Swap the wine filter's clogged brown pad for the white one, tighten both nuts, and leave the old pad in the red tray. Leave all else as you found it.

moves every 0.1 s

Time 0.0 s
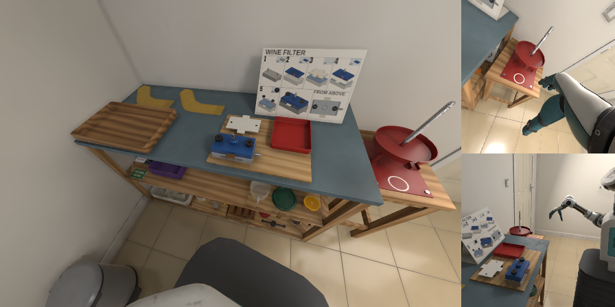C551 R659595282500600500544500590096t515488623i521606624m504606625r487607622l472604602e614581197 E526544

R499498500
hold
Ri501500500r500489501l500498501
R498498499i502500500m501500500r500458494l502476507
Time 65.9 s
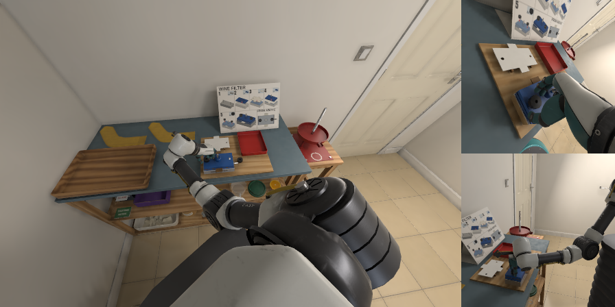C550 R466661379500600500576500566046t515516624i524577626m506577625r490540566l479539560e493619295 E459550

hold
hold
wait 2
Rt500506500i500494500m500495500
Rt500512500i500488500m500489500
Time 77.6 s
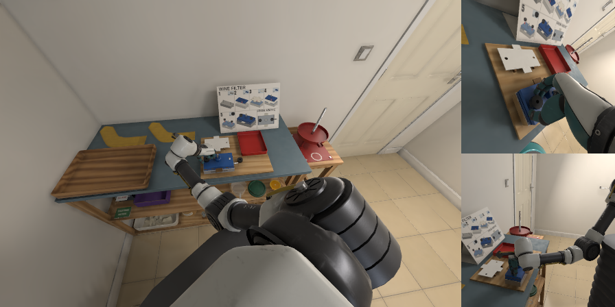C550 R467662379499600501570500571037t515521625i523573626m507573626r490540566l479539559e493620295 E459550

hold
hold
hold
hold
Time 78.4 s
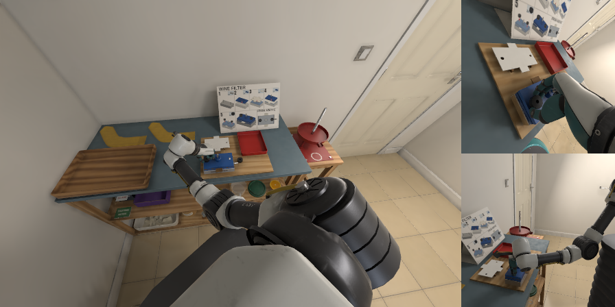C550 R466661379500600500576500566027t515525625i524567626m507568626r490540566l479539559e492619296 E459550

Rt501509497i500495498m500495497r500500498l500500499
Rt501518495i499492497m499492496r500500497l500500497
R500498498501495500500t502522493i499490497m499490496
R500498499500475500500t501517496i499492498m500492498r500500497l501500498
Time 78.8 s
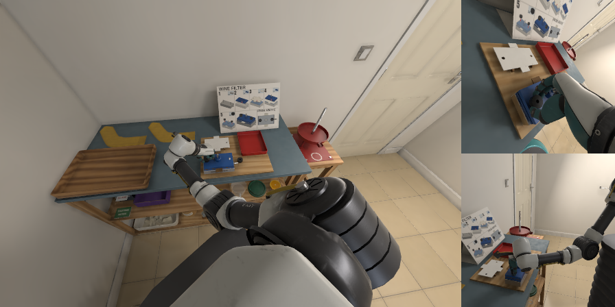C550 R466662379500600500573500569024t515527624i524566625m506567625r490540563l479539556e493619295 E459550

R500498499500453500500t501516496r500500497l501501498
R501498499500440500500r500500497l500501498
R500498498501436501500r500500497l500500498
R500498499501437500500t501519494i498491497m499491496r500500497l500500498
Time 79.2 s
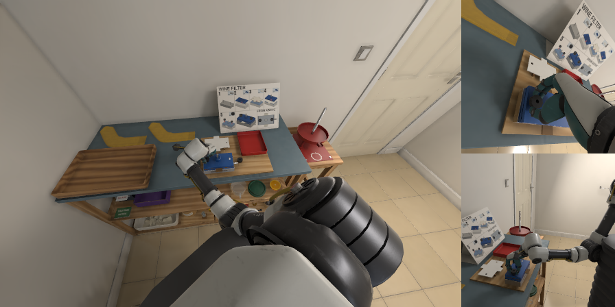C550 R466661379500600500505500600024t516527624i524566625m506567625r491540560l479540554e505627288 E459550

R500498499500436500500t501521493i498489497m499490496l500501498
R500498499500437500500t501524492i498488496m500489495r500501498l500501498
R500498499500438501500i499488497m500489496
R500498499500439501500r499501499l500501499
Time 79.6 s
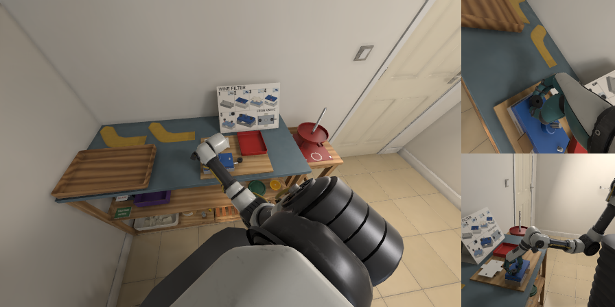C550 R466661379501600500431500573024t516527624i524566625m506566625r491541557l479541552e521629293 E459550

R499498499499439500500r499501499
R499498499499438500500
R499498499499437500500
R500498500499437501500t501522493i498490497m500490496r500502499
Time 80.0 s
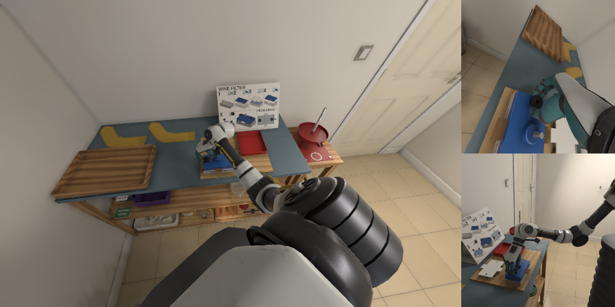C550 R466661379501600501400501501023t515527624i524565625m506566625r490542556l478542551e527622309 E459550

R500498500499439501500t501520494i498491497m500491497
R499498499499444500500t501519494m500492497
R499498499499451500500
R499498499499456499500t500521494i498490497m500491497
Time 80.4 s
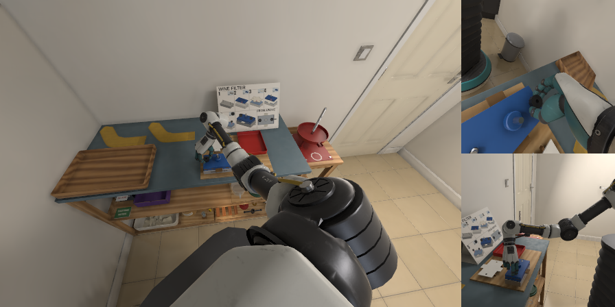C550 R466661379500600501423501436024t517527624i524566625m506566625r490543556l478542551e514609323 E459550

R499497498499469500500t499523492i498488496m500490496
R499497498499484499500
Rt499523492
hold
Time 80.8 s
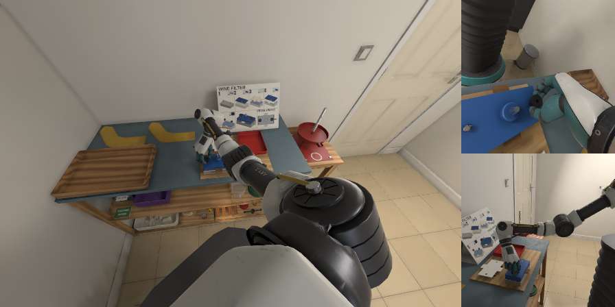C550 R466661379500600501438500422024t517528624i524566625m506566625r490543556l478542551e506601327 E459550

hold
Rt499514496i499493498m500494498
R499497498500503500500t500502500i500499500m500499500
R500498498500516500500t500498500i500502500m500502500
R500498498500531500500t500497500i500504500m500504500
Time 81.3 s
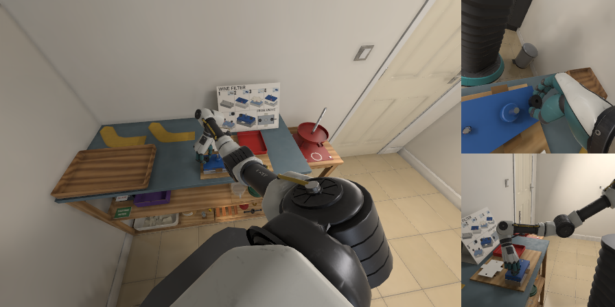C550 R466661379500600501433501426027t517526624i524568625m506567625r490543556l478542551e508603326 E459550

R501498498499541500500t500496500i500504500m500505500
R501498498499549500500
R500498498499556500500
R500499497500561500500t499499500i500501500m500501500r500499502l500500503
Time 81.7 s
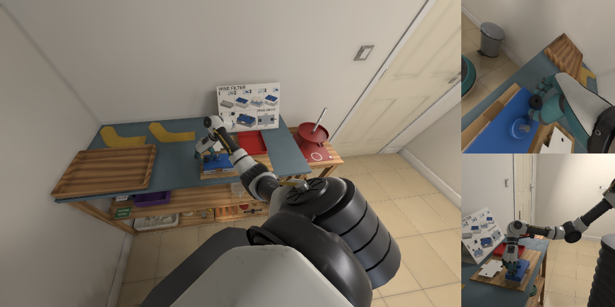C550 R466661379501600500403501477035t517522624i524571625m506572625r490543556l478542551e523616316 E459550

R499499497500562501500r500498506l501498505
R499499498501562501500i500501500r500499504l501497504
R499498499501562500500t499499500r500497504l500498504
R499498499501562500500r500498504l500499504
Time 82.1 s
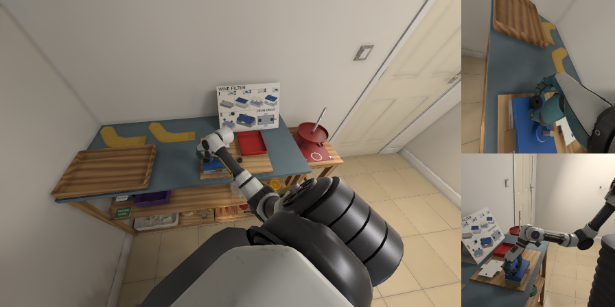C550 R466661379500600500416500555036t516521624i524572625m507572625r490541561l479539556e527627300 E459550

R499499499500561500500l500500502
R500500499500561499500l501500502
R500500499500562498500r500501501
R499499499500563498500r500501501
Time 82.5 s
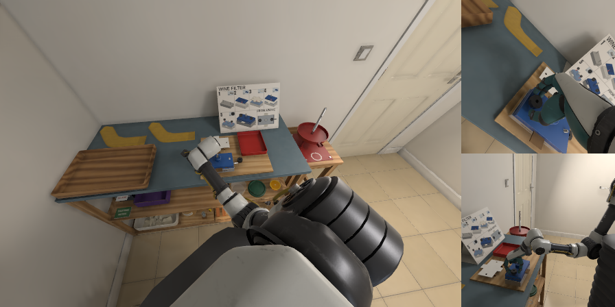C550 R466661379499600499471500596037t515521624i524572625m507572625r490539564l479539559e512629288 E459550

R499499499500564498500r500501501
R499498500500564498500
R499498499500564498500
R499497499501547498500
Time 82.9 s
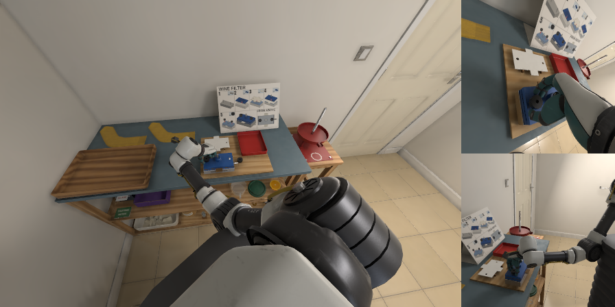C550 R466661379499600500559501581037t515521624i524572625m507572625r490540566l479539560e497622292 E459550

R499497498501526498500
R500498498
hold
hold
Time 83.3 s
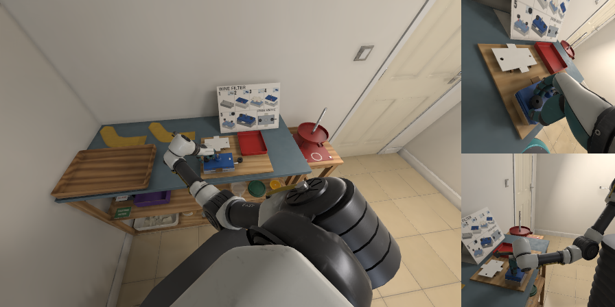C550 R467661379500600501576499565037t515521624i524572625m507572625r490540566l479539560e493619295 E459550

hold
Rt500502500i500498500m500498500
Rt500505500i500495500m500495500
hold
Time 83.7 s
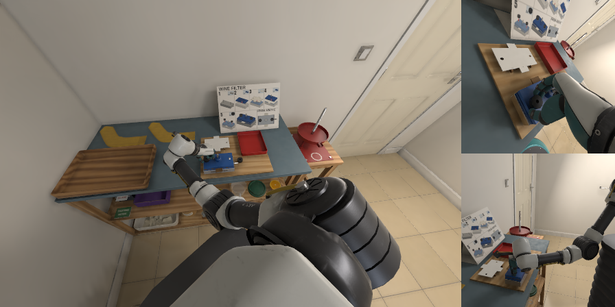C550 R466661379500600501576499565030t515524624i524569625m506569625r490540566l479539560e492619295 E459550

Rt500504500i500495500m500495500
Rt500504500
Rt500506499m500497499l500500499
Rt501516496i499493498m499493497r500500497l500500498
Rt502525491i498489496m499489495l500500497
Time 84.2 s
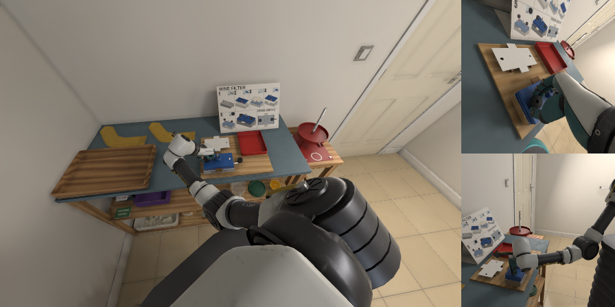C550 R466661379500600501576499565025t515527624i524566625m506567625r490540564l479539558e492619295 E459550

R500498499500499500500i498489496r500500497
R500498499500483500500t502525491i498487496m500487495r500500497l501501497
R501498499499461500500t502524492r500500497
R501498499500444501500r500500497l501501498
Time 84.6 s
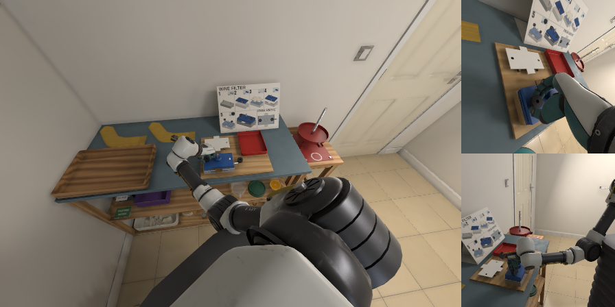C550 R467661379500600499553500585023t515527624i524566625m506566625r490540560l479540555e496622292 E459550

R501498499500437501500i498488497r500500497l500500498
R500498499501436500500t502524492m500489496l500500498
R500498499501436500500t501522493i498489497r500501498l500500498
R500498499500437500500t500521494i498490497m500490497l500501498
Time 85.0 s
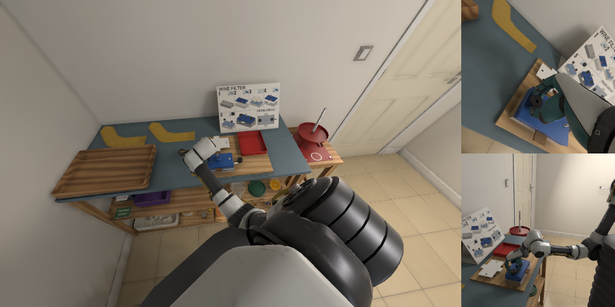C550 R466661379501600500473500596024t516527624i524566625m506566625r490541558l479540552e511629288 E459550

R499498499500437501500t500520494m500491497
R499498499500438501500t500519494i498491497r499501499
R500498499500439501500t500518495i499492498m499492497l500501499
R500498499499439500500t499517495r499501499
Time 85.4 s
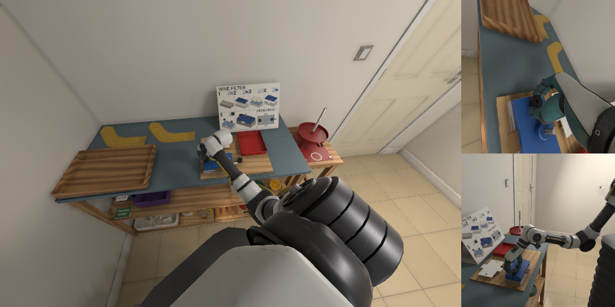C550 R466661379501600501412500547024t516527624i524566625m506566625r490542556l478542551e526627299 E459550

R499498499499438500500t499519495i499491498m500491497r500502499
R499498499499437500500t499519494
R499498499499438501500
R500498499498442501500t499518494m500492497
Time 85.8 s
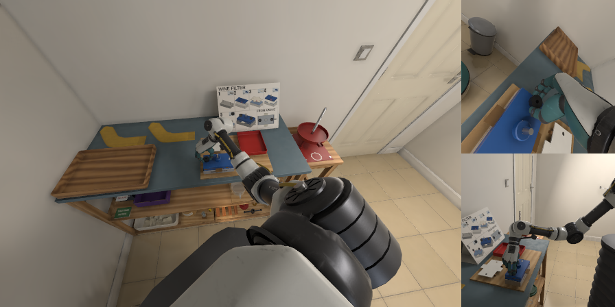C550 R466661379501600501402501478024t516527624i524566625m506566625r490543556l478542551e523617316 E459550

R500498499498448500500t499518495
R499498499499453500500
R499498498499464500500t499520494i498490497m500491497
R499497498499479500500
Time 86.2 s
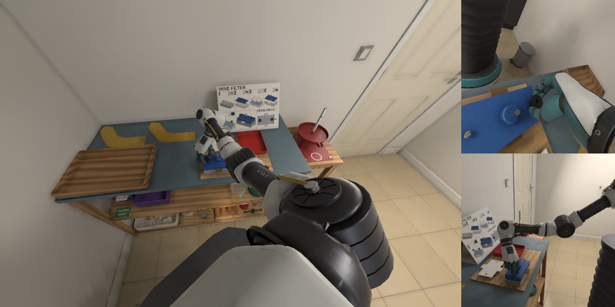C550 R466661379499600500436500423024t516527624i524566625m507566625r490543556l478542551e508603327 E459550

R500498498
R500498498500498499500
hold
hold
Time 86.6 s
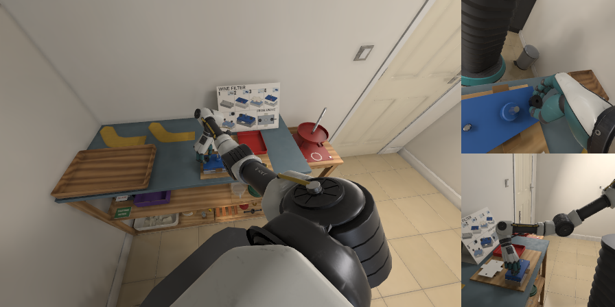C550 R466661379500600500439500421024t516527624i524566625m507566625r490543556l478542551e505600328 E459550

Rt499516496i499492498m499493497
R499498498500504500500t499506499i500497499m500497499
R499498498500517500500t500499500i500501500m500501500
R500498499500531500500t500497500i500503500m501503500
R500498498500541500500t500496500i499505500m500505500
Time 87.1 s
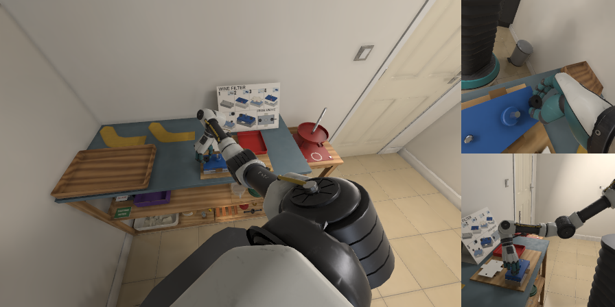C550 R466661379500600500425500434028t516524625i524568625m507567625r490543556l478542551e511606325 E459550

R501498498500548500500t500495500i499506500m500506500r500500503l500499501
R500499497500555500500t499497500i500504500r500498506l501498505
R500499498500560500500m500502500r500497507l500498504
R499499498500563501500r500499504l501498504
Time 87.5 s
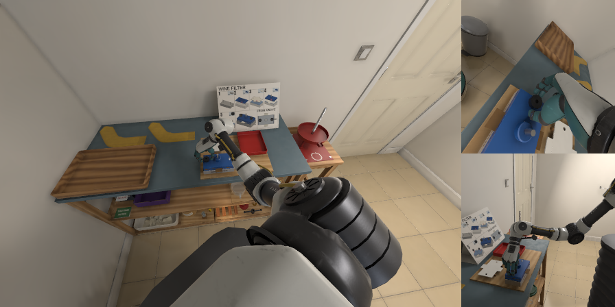C550 R466661379501600500400501497038t515520624i524573625m507573625r490541561l478540555e526619312 E459550

R499498498501562501500r500500502l500499504
R499499498501561500500r500500502
R500499499501561500500r500500502l500500503
R500499499500561499500
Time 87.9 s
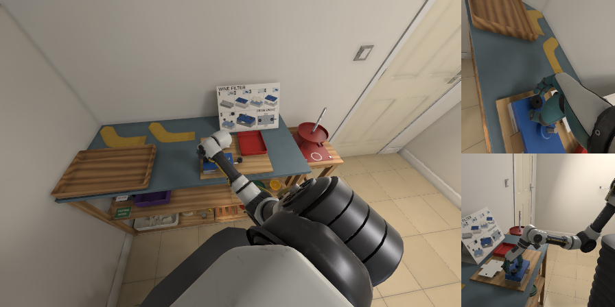C550 R466661379499600499429500570038t515520624i524573625m507573625r490541564l478539559e524628296 E459550

R500499499500561499500r500499501
R499499499500562498500r500499501
R499499499501563498500
R499499499501563498500
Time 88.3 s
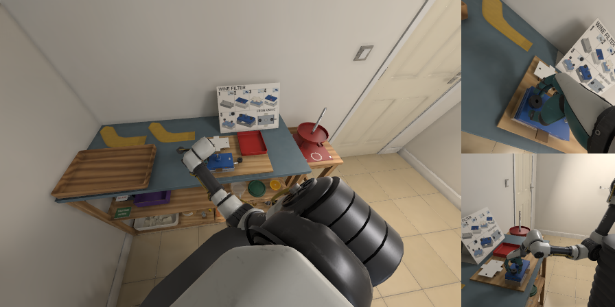C550 R466661379499600499502501600038t515520624i524573625m507573625r490540566l478539560e508628288 E459550

R499499499500563498500
R499499499500564498500
R500498499500547498500
R500497499500525498500
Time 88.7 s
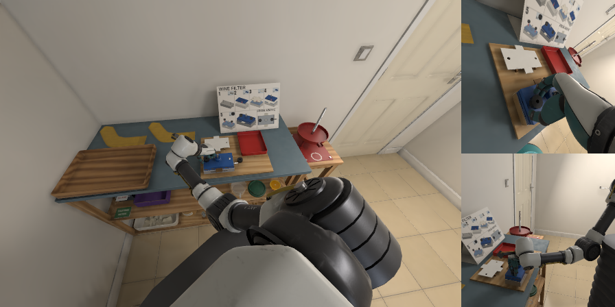C550 R466661379499600500571500570038t515520624i524573625m507573625r490540566l478539560e494620294 E459550

hold
hold
hold
hold
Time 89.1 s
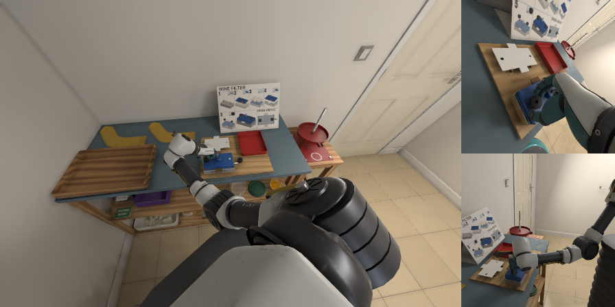C550 R466661379500600500575500566038t515520624i524573625m507573625r490540566l478539560e493619296 E459550

Rt500503500i500497500m500498500
Rt500505500i500495500m500495500
Rt500505500i500495500m500495500
Rt500505500i500495500m500495500
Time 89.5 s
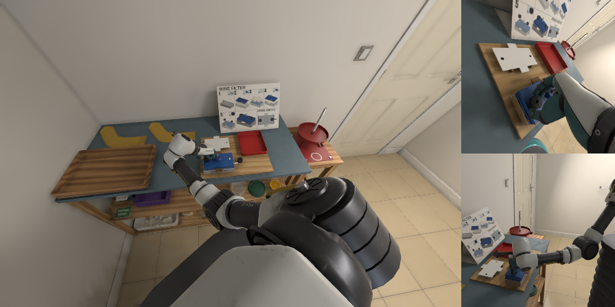C550 R466661379500600500575500566030t515524625i524569625m507569625r490540566l478539560e493619296 E459550

R500498498t500501500i500499500m500499500
Rt500508498i499496499m500497499r500500499l501500499
Rt501518495i498492498m499492497r500500497l501500497
Rt502525491i498488496m499488495
Rt502523492r500500497l501500497
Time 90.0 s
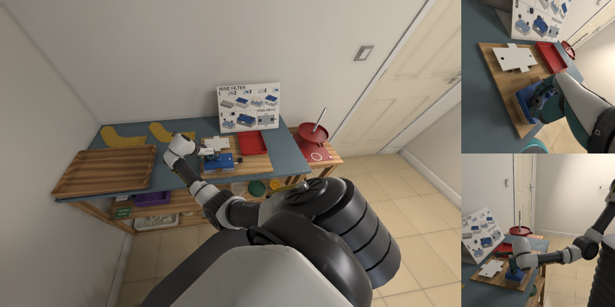C550 R466661379500600500575500566025t515527624i524567625m506567625r490540563l479539557e493619295 E459550

R500498499500484500500t503524492i498487496m500488495r500500497l501501497
R500498499500461501500m500488496
R500498499500444501500r500500497l500500498
R500498499501438500500t502524492l500500498
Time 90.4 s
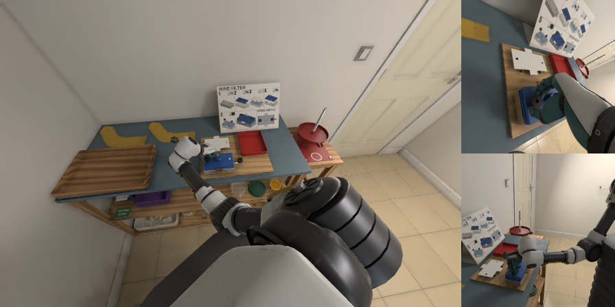C550 R466661379500600499543501590024t516527624i523566625m506566625r490540560l479539554e499624290 E459550

R500498499501436500500t501524492m500489496r500501497
R500498499501436500500
R500498499500437500500t500524492l500501499
R499498499500438500500
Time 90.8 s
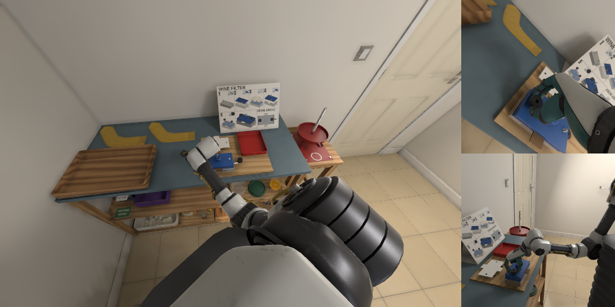C550 R466661379501600500463500593024t516527624i523566625m506566625r490541557l479540552e516629290 E459550

R499498499500439501500r499501499l500501499
R499498499499439501500
R499498499499439501500
R499498499499438500500i499488497r500501499l500501499
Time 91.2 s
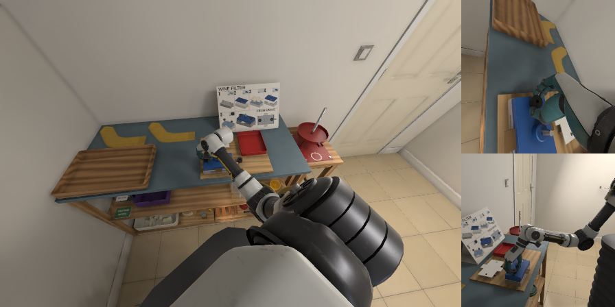C550 R466661379501600500407501538024t516527624i523566625m506565625r490542557l478541551e527625304 E459550

R499498499499438500500
R499498499499437500500
R499498499499441501500t499523492m500490496r500501500
R499498499499448500500
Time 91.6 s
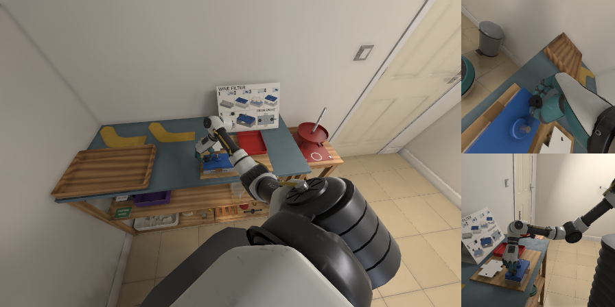C550 R466661379500600501408501461024t516527624i524566625m506565625r490543556l478542551e519614319 E459550

R499498498499453500500t499521493i498489497m500491497
R499498498499464499500i498490497
R499498498499479499500t498520494
R500498498499492499500m499492497
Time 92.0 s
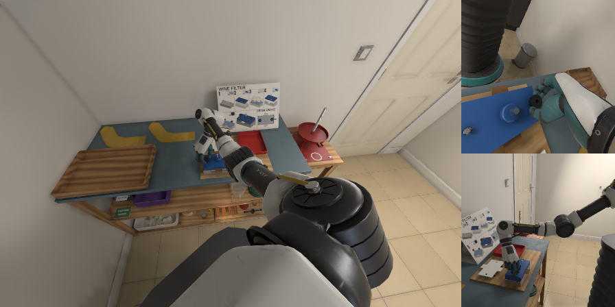C550 R466661379499600501436500424024t516527624i524566625m507566625r490543556l478542551e506601327 E459550

hold
hold
R499498498t499516496i499492498m500493498
R499498498500503499500t500506499i500497499m500497499
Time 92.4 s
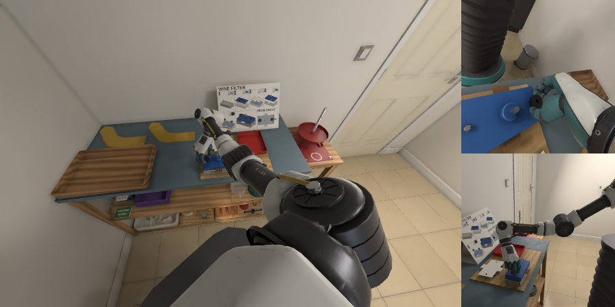C550 R466661379500600500438500421024t516527624i524566625m506566625r490543556l478542551e506601328 E459550

R499498498500516499500t500499500i500501500m500501500
R500499498500531500500t500497500i500503500m500503500
R500499498499541500500t500496500i499505500m500505500
R501499497499549500500t500496500i500505500m500506500r500500503l500499501
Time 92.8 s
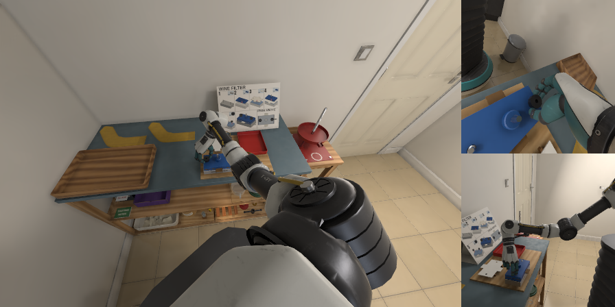C550 R466661379500600501417501445031t516523624i524570625m506569625r490543556l478542551e515610322 E459550

R500498497499556500500i500503500r500499504l501498505
R501498497500561500500t499498500r500496505l500499504
R500498498500562500500m501500500r500498505l501499506
R499499498500562500500r500501504
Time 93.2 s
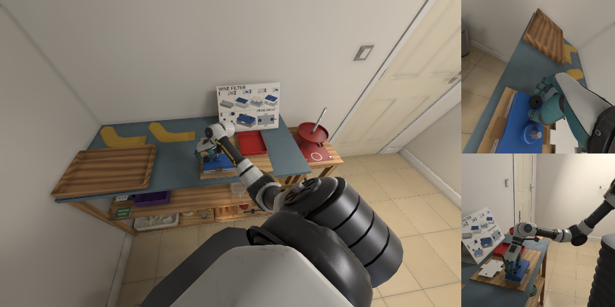C550 R466661379501600500402501517037t515520624i524573625m506573625r490540562l478540556e528622308 E459550

R499499498500562500500r500501503l501499504
R499499499501561500500r500500502l500500502
R500499499501561499500l500500501
R500500499501561499500r500499501
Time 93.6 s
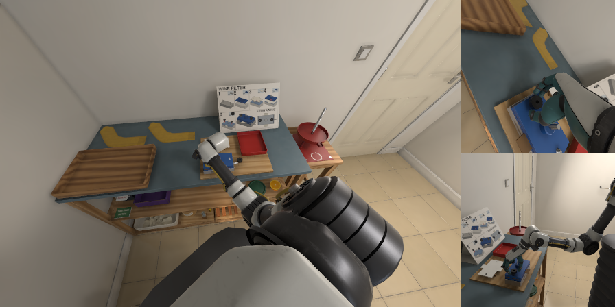C550 R466661379499600499444500583037t515520624i524573625m507573625r490541565l479539559e521629293 E459550

R500500499500563499500
R499499499500564499500
R499499499500564498500
R499499499500564498500
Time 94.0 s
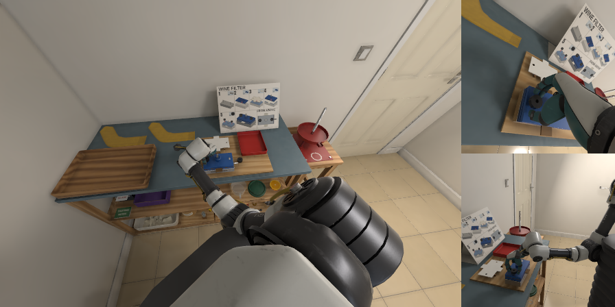C550 R466661379498600499521501598037t515520624i524573625m507573625r490540566l479539559e504627288 E459550

R499498499500564498500
R500497499500548498500
R500497499500526498500
hold
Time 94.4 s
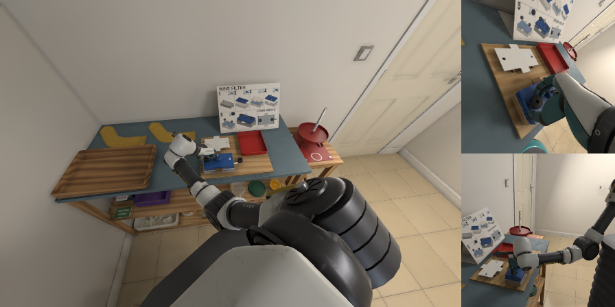C550 R466661379499600500574501568037t515520624i524573625m507573625r490540566l479539559e493619295 E459550

hold
hold
hold
Rt500503500i500498500m500498500
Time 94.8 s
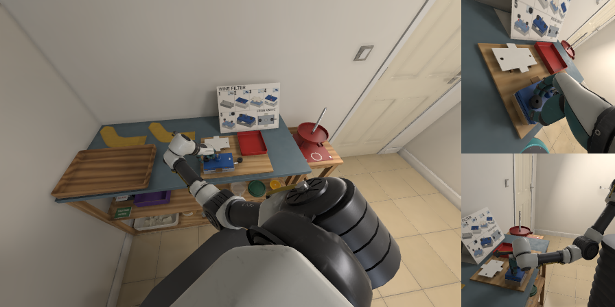C550 R466661379500600500576500565037t515520624i524573625m507572625r490540566l479539559e492619296 E459550

Rt500505500i500495500m500495500
Rt500505500
R500498498t500505500i500495500m500495500
Rt500502500i500498500m500499500
Rt501510498i499496499m499496499r500500499l500500499
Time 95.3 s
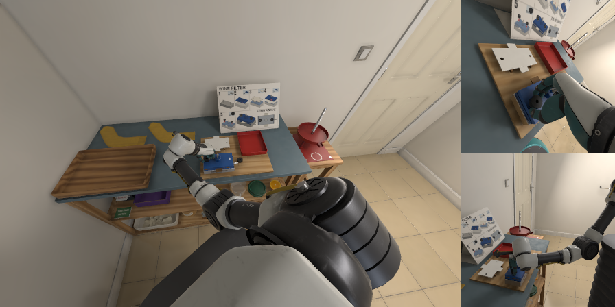C550 R466661379500600500576500565028t515525625i524567625m507568625r490540566l479539559e492619296 E459550

Rt501519494i498492497m499491496r500500497l500500497
Rt502525491i498489496m499488495l501500497
R500498499500499500500t502522493i499489497r500500497
R500498499500484500500t500516495i499491498m500491497r500500497l501501498
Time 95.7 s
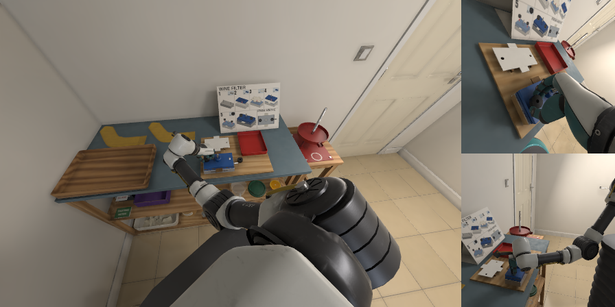C550 R466661379500600500575500566024t516528624i524567625m506567625r490540562l479539556e493619295 E459550

R500498499500461500500l500500498
R500498498500443500500r500500497l500500498
R501498498500437500500t501519495i499491498m500490497l500500498
R500498498501436501500t501521493i499489497m500489496r500501497l500501498
